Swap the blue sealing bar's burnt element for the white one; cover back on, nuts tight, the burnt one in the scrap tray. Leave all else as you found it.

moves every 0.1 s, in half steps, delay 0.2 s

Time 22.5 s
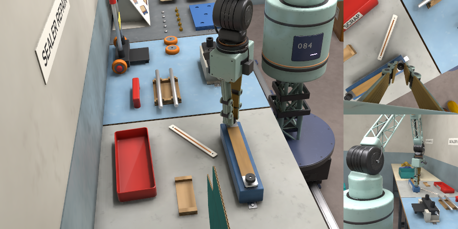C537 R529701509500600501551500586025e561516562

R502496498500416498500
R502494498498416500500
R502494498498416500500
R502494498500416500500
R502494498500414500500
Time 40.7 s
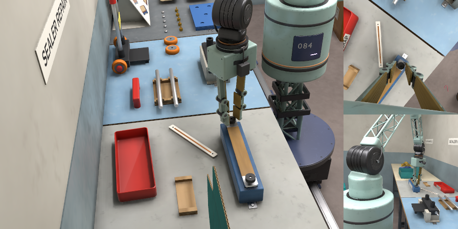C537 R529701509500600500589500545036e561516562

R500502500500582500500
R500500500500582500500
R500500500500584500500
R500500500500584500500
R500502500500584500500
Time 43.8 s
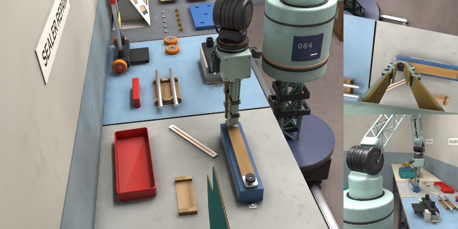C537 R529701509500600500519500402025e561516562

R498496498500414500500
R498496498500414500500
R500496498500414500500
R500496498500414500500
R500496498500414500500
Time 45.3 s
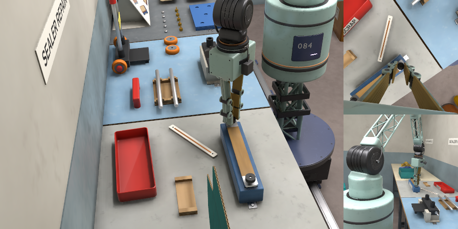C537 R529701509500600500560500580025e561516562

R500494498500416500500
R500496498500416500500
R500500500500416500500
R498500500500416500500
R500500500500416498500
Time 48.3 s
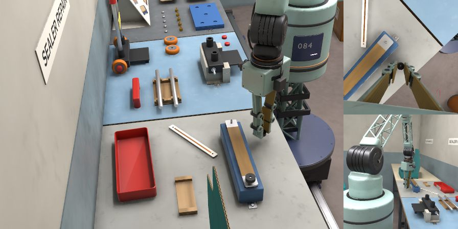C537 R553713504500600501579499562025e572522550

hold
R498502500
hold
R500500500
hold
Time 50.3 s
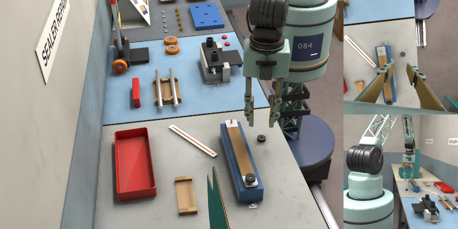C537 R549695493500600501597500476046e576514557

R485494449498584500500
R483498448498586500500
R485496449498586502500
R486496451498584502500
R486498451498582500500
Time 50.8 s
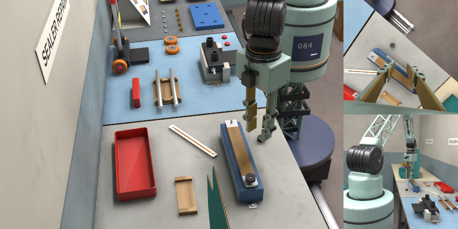C537 R545693480500600501552500415046e575519552

R484496454498584500500
R484498454498584500500
R488502455498584502500
R486502455498584502500
R486500455496584503500
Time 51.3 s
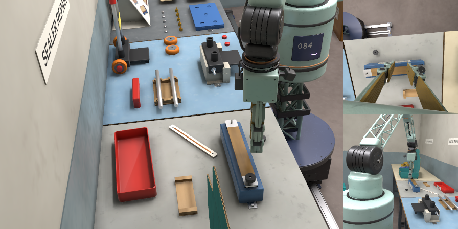C537 R541693468501600501478501402046e573526546

R486500455496586503500
R486500455498584500500
R486500455498584500500
R484502456498584500500
R486500457498584502500
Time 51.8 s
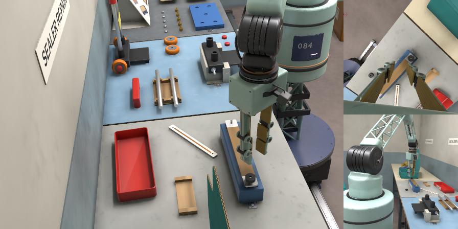C537 R537693456500600501416501446046e572533541

R486502455498582502500
R489504463498570502500
R493504477496544501500
R497506490496518501500
R498502498
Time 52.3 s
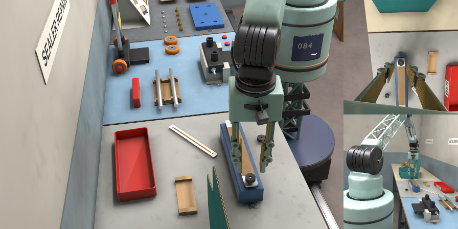C537 R534693446500600501401500513046e570541535

hold
hold
R500500500500500500500
hold
R500500500
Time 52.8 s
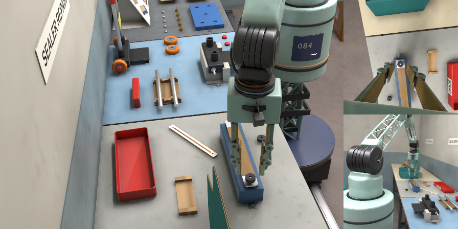C537 R534694445500600500401500517046e570542535

R500504500
R502516502
R502528502
R502532502
R500528500
R500522500
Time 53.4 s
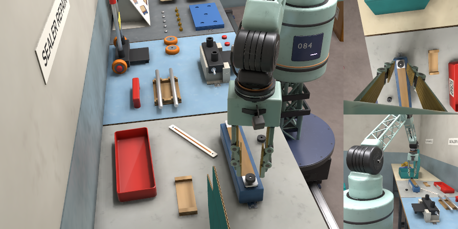C537 R534697445500600500401500517046e569543534

R500514500
R500506500
hold
R500500500500500500468
hold
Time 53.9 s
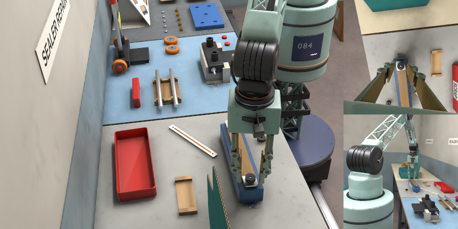C537 R534702445500600500401500517046e569546533

hold
hold
hold
hold
hold
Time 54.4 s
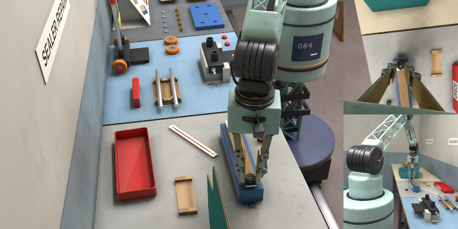C537 R534702445500600500401500517026e569546533

hold
R500500500500466500500
R500500500500430500500
R500500500500414500500
R500498500500416500500
R500498500500416500500
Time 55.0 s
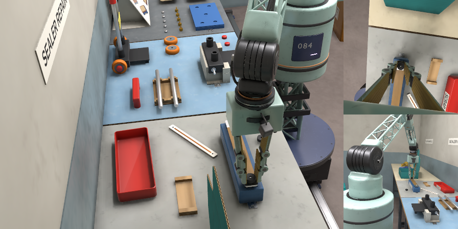C537 R534702445500600500401500485026e569546533

R500498500500416500500
R500498500500416500500
R500498500500416500500
R500498500500414500500
R500498500500414500500
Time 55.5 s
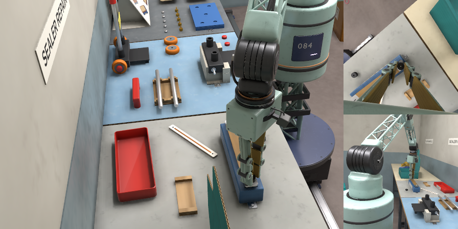C537 R534702445500600500440500420026e569546533

R500498500500416500500
R500498500500416500500
R500498500500416500500
R500498500500416500500
R500498500500416500500
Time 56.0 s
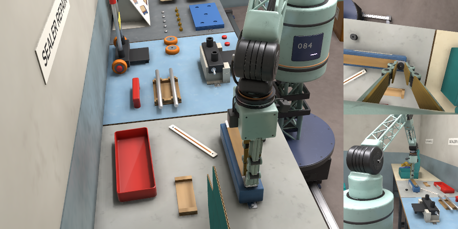C537 R534702445500600500513500401026e569546533

R500496500500416500500
R500496500500416500500
R500496500500414500500
R500496498500416500500
R500496498500416500500
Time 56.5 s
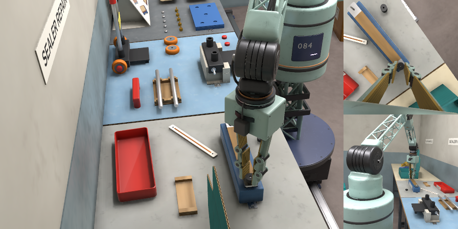C537 R534702445500600500579500438026e569546533

R500496498500416500500
R500496500500416500500
R500496500500416500500
R500496500500414500500
R500496498500414500500
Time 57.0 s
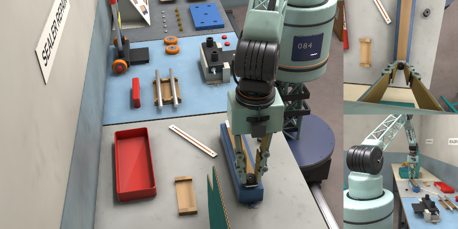C537 R534702446500600500599500510026e569546533

R500496498500416498500
R500496498500416500500
R500496500500416500500
R500494500500416500500
R500494500500416500500
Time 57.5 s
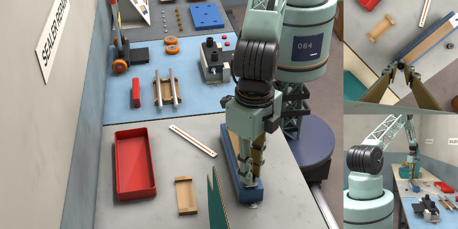C537 R534702445500600500563500578026e569546533

R500494500500416500500
R500494500500416500500
R500494500500414500500
R500494500500414500500
R500494500500416500500
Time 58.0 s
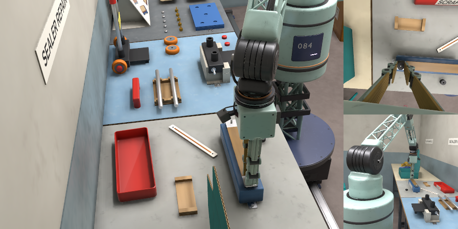C537 R534702445500600500491500600026e569546533

R500494500500416500500
R500494500500416500500
R500494500500426500500
R500494500500456500500
hold
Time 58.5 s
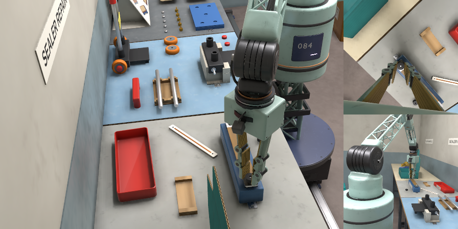C537 R534702445500600500424500565026e569546533

hold
R500494500500500500510
hold
hold
hold
R500502500500502500500
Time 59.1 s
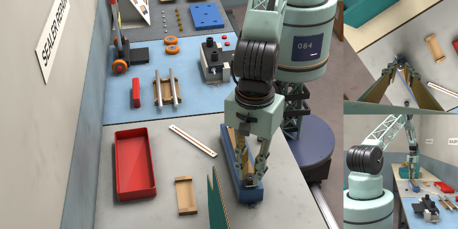C537 R534701445500600500417500555027e569546533

R500502500500526500500
R500500502500558500500
R500502502500578500500
R500502500500584500500
R500502500500584500500
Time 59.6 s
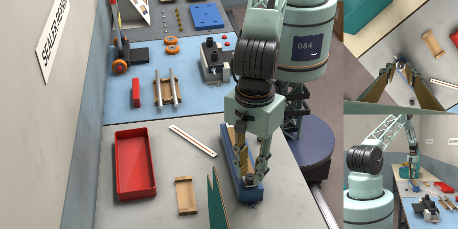C537 R534701445500600500429500570036e569545533

R500500500500582500500
R500500500500582500500
R500500500500584500500
R500500500500584500500
R500500500500582500500
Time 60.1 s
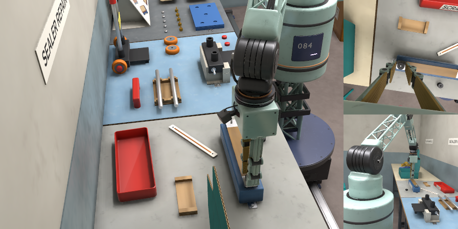C537 R534701445500600500497500600036e569545533

R500500500500582500500
R500502500500584500500
R500502500500584500500
R500500500500584500500
R500500500500582500500
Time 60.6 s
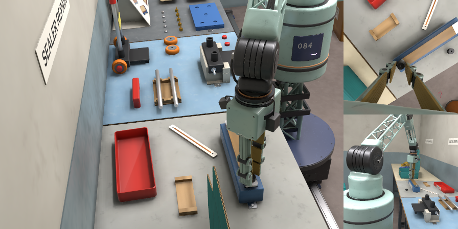C537 R534701445500600500568500574036e569545533

R502500500500582500500
R500502500500582500500
R500500500500582500500
R500500500500584500500
R500500500500584500500
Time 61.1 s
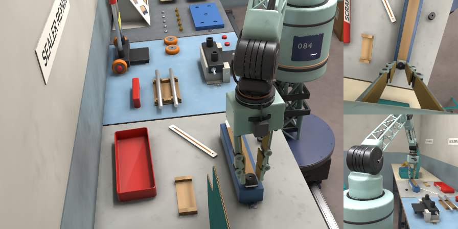C537 R534701445500600500600500507036e569545533

R500500500500584500500
R500500500500584500500
R500500500500584500500
R500500500500582500500
R500502500500582500500
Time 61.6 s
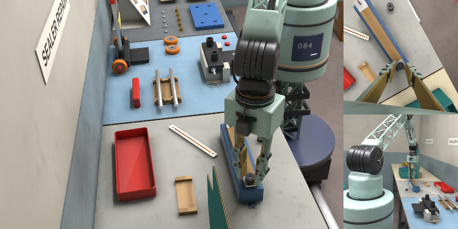C537 R534701445500600500576500435036e569545533

R500502500500582500500
R500500500500584500500
R500500500500584500500
R500500500500584500500
R500500500500582500500
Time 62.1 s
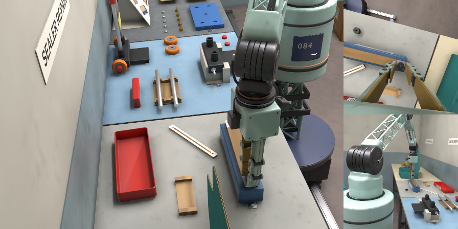C537 R534701445500600500511500401036e569546533

R500500500500578500478
R500500500498552500500
R500500500500522500500
hold
R500500498
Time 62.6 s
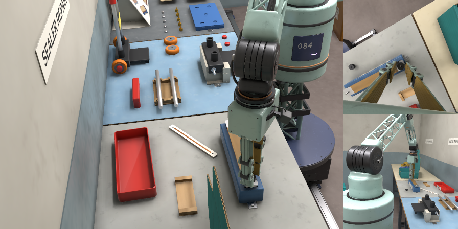C537 R534702445500600500446500416036e569546533

hold
R500500498500496500500
R500500500500468500500
R500500500500436500500
R500500500500420500500
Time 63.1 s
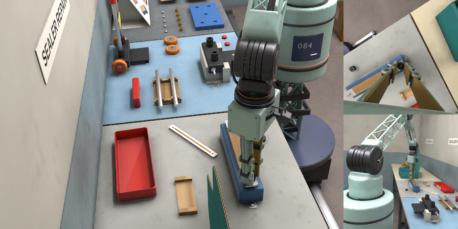C537 R534701445500600500445500417026e569546533

R500500498500416500500
R500500498500418500500
R500500498500418500500
R500498500500416500500
R500498500500416500500
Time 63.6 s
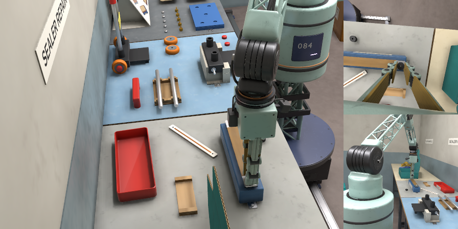C537 R534701445500600500509500400026e569546533

R500498500500416500500
R500498498500416500500
R500498498500416500500
R500498498500416500500
R500498500500418500500
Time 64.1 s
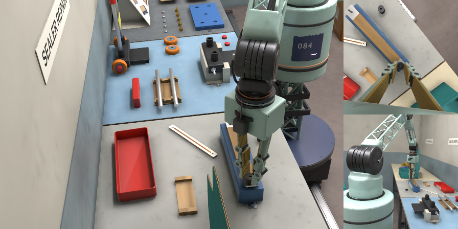C537 R534701445500600500576500435026e569546533

R500498500500418500500
R500498500500416500500
R500496498500416500500
R500496498500416500500
R500496498500416498500
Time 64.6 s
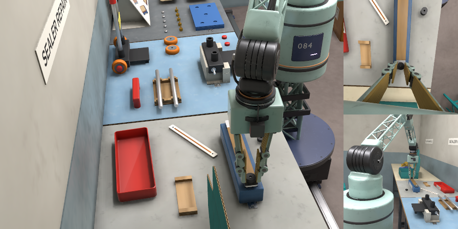C537 R534701445500600500600500505026e569545533

R500496500500418498500
R500496500500418500500
R500496500500416500500
R500496498500416500500
R500496498500416500500
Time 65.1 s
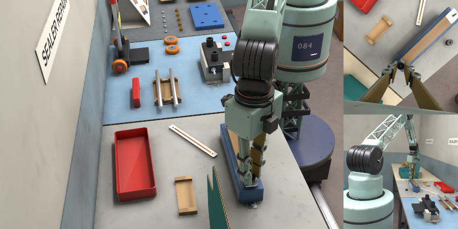C537 R534701445500600500569500573026e569545533

R500496498500418500500
R500496500500418500500
R500494500500416500500
R500494500498416500500
R500494498498416500500
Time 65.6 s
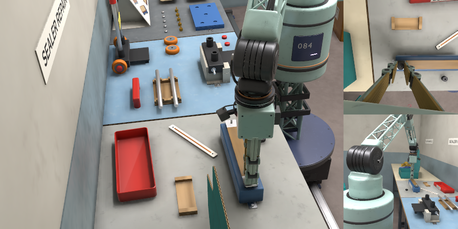C537 R534701445501600500499500600026e569546533

R500494498500418500500
R500494498500416500500
R500494500500424500500
R500494500498454500500
hold
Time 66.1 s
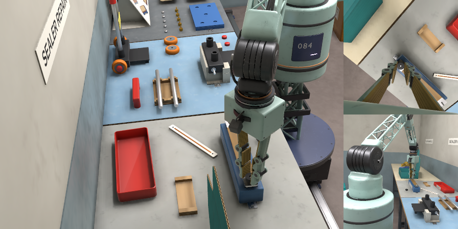C537 R534701445501600501430500571025e569546533

hold
R500494498500500500510
hold
hold
hold
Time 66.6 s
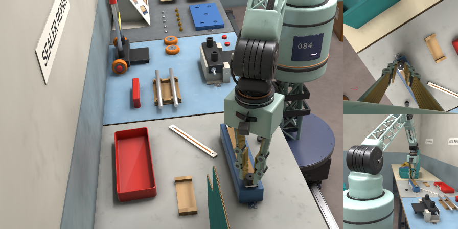C537 R534701445500600500417500555025e569545533

R500504502
R500502502500522500500
R500502502500554500500
R500500500500576500500
R500502500502584500500
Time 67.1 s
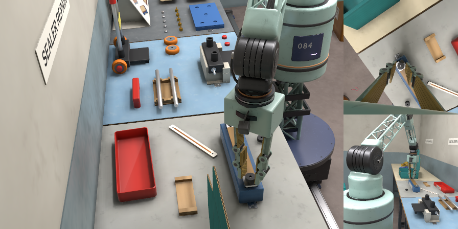C537 R534700445500600500420500560036e569545533

R500500500502584500500
R500502500500584500500
R500500500500584500500
R500500500500584500500
R500500500500584500500
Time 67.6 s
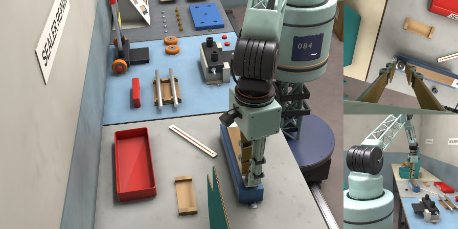C537 R534701445500600500481500598036e569545533

R500500500500582500500
R500500500500582500500
R500502500500584500500
R500500500500584500500
R500500500500584500500
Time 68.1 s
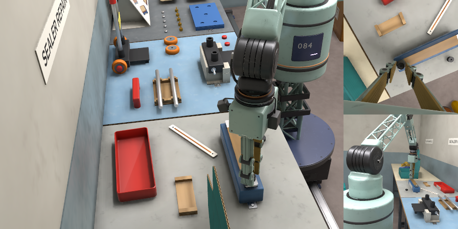C537 R534701445500600500554500584036e569545533

R500500500500582500500
R500502500500582500500
R500500500500584500500
R500500500500584500500
R500500500500582500500
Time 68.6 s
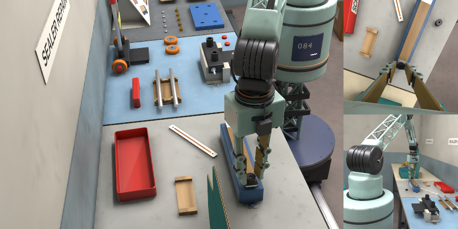C537 R534701445500600500597500523036e569545533

R500500500500582500500
R500502500500584500500
R500500500500584500500
R500500500500584500500
R500500500500582500500
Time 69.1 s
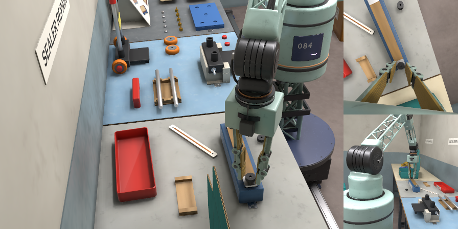C537 R534701445500600500586500449036e569545533

R500502500500582500500
R500502500500582500500
R500500500500584500500
R500500500500584500500
R500500500500584500500
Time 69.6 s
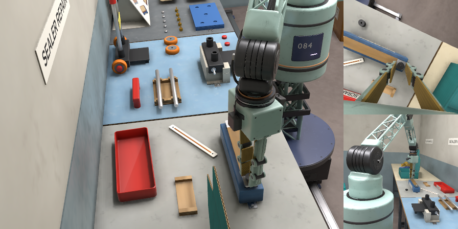C537 R534701445500600500527500404036e569545533

R500500500500582500500
R500500500500580500478
R500500500500556500500
hold
R500500500500504500500
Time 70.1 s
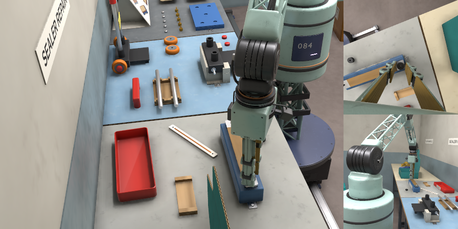C537 R534701445500600500453500412036e569546533

hold
hold
R500500498498496500500
R500500498498472500500
R500498498500440500500
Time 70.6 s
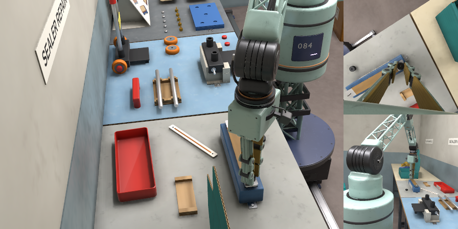C537 R534701445500600501444500417025e569546533

R500498498500422500500
R500498498500416500500
R500498498500416500500
R500498498500416500500
R500498498500416500500
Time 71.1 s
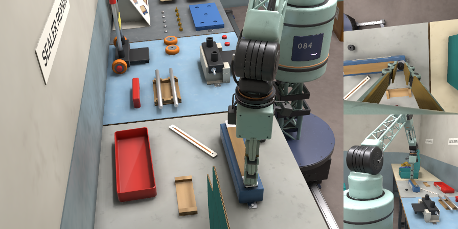C537 R534701445500600501492501400025e569546533

R500498498500414500500
R500498498500414500500
R500498498500416498500
R500498498500416498500
R500496498498416500500
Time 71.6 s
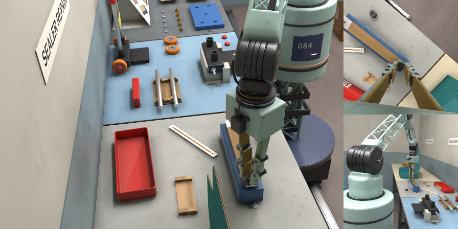C537 R534701445500600500563501423025e569546533

R500496498498416500500
R500496498500414500500
R500496498500414500500
R500496498500416500500
R500496498498416500500
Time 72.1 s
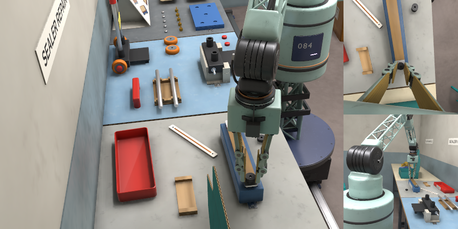C537 R534701445500600500599500488025e569546533

R500496498500416500500
R500496498500416500500
R500496498500416500500
R500494498500416500500
R500494498500416500500
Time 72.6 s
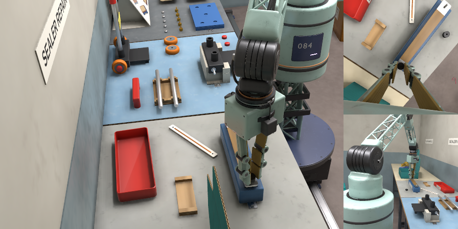C537 R534701445500600500580500560025e569546533

R500494498500416498500
R500494498500416498500
R500494498500416500500
R500494498498416500500
R500494498498416500500
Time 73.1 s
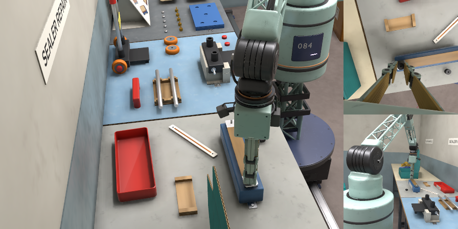C537 R534701445501600500516500599025e569546533

R500494498500416500500
R500494498500418500500
R500494498498418500500
R500494498498422500500
R500494498500448500500
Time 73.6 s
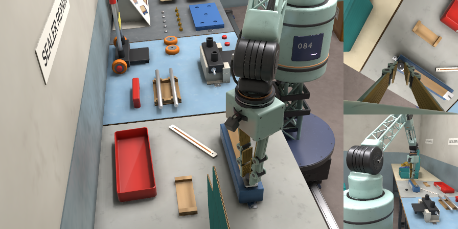C537 R534701445500600501443500582025e569546533

hold
hold
hold
R500494498498500500511
hold
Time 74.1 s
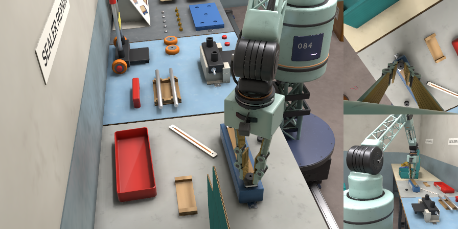C537 R534701445500600501417500555025e569546533

hold
hold
hold
hold
R500500502500520500500
